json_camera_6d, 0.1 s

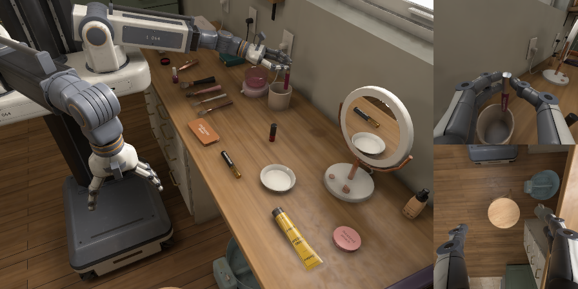R -206 111 687, 1 72 69, 91 -29 29, 126, tips 0 -75 146, 12 74 147, -12 74 147. L 249 -286 1093, 92 37 -9, -34 67 -66, 11, tips 0 16 145, 12 -13 146, -12 -12 146. Camera 1510, -2 -72 -69
{"right": {"position": [-0.206, 0.111, 0.687], "rotation": [-0.409, -0.627, 0.663, 0.912, -0.292, 0.287], "gripper": 0.126, "thumb": [0.000, -0.075, 0.146], "index": [0.012, 0.074, 0.147], "middle": [-0.012, 0.074, 0.147]}, "left": {"position": [0.249, -0.286, 1.093], "rotation": [0.185, -0.639, -0.747, -0.338, 0.672, -0.659], "gripper": 0.011, "thumb": [0.000, 0.016, 0.145], "index": [0.012, -0.013, 0.146], "middle": [-0.012, -0.012, 0.146]}}

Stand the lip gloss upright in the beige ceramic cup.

{"right": {"position": [-0.206, 0.112, 0.687], "rotation": [-0.409, -0.627, 0.663, 0.912, -0.293, 0.286], "gripper": 0.126, "thumb": [0.000, -0.075, 0.146], "index": [0.012, 0.074, 0.147], "middle": [-0.012, 0.074, 0.147]}, "left": {"position": [0.249, -0.271, 1.115], "rotation": [0.211, -0.648, -0.732, -0.339, 0.654, -0.677], "gripper": 0.000, "thumb": [0.000, 0.010, 0.143], "index": [0.012, -0.008, 0.145], "middle": [-0.012, -0.008, 0.145]}}
